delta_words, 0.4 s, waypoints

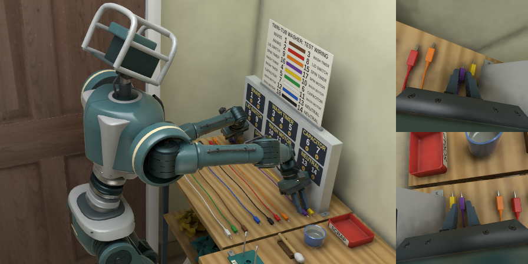R 428 1128 1471, 37 86 -35, -83 14 -54, 20. L 206 1129 1950, -1 83 56, 87 -27 41, 17. Base. Camera 1149, 2 49 87, 100 -5 0

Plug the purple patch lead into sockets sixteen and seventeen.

R right 3 down 3 near 6 tipaway 0 close 1 L down 2 tipaway 0 open 1 B500500500
